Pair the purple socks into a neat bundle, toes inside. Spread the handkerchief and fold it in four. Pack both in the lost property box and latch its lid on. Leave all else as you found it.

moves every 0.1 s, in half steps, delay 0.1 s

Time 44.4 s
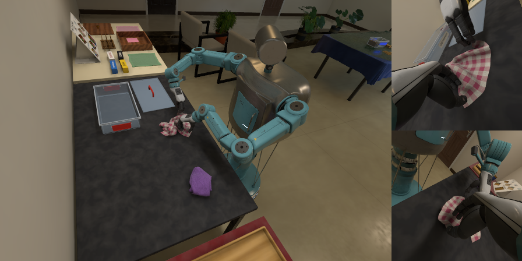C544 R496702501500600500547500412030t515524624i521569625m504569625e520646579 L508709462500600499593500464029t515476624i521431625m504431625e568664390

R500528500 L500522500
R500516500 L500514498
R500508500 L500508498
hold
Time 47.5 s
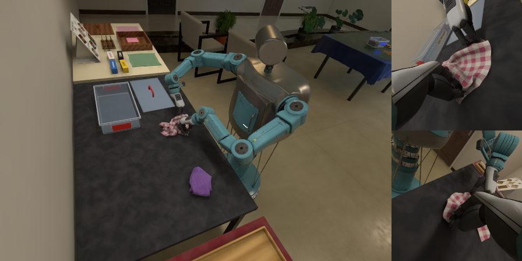C544 R496710501500600500547500411000t515540625i522550625m503545624e520649578 L508712462500600500593500464000t513461625i522450626m502453625e569666390

R500506500
R500506500
hold
R500504500
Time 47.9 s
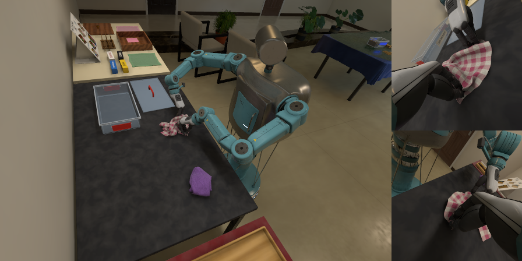C544 R496711501500600500547500412000t515540625i522550625m503545624e520650578 L508712462500600500593500464000t513461625i522450626m502453625e569666390

L500506498
R498506500
L500508498
R500506500
hold
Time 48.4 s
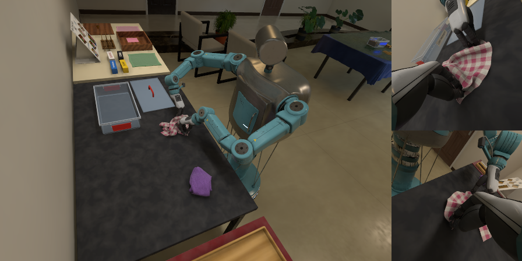C544 R496711501500600500547500411000t515540625i522549625m503545624e520650578 L508712462500600500593500464000t513461625i522450626m502453625e569666391

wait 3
R496492497500502500500 L499494494500498500500
R493476495500506500500 L496478489
R489456490498508500500 L492460487502496500500
R488446488498510500500 L492450485500494502500
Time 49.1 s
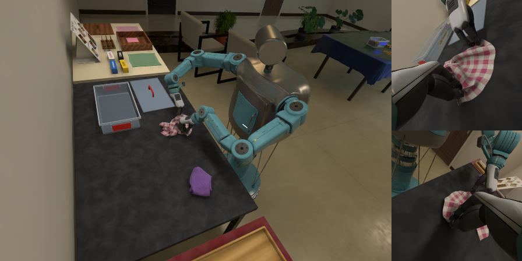C544 R495707500500600500544500410000t515540625i522550625m503545624e520649578 L507708460500600500594500465000t513460625i522450625m502454625e569664389

R484442484498514500500 L489444478500494502500
R479442479498518502500 L484444471500492502500
R472442470496522501500 L479446463500490502500
R469446465496528501500 L474448456499486504500
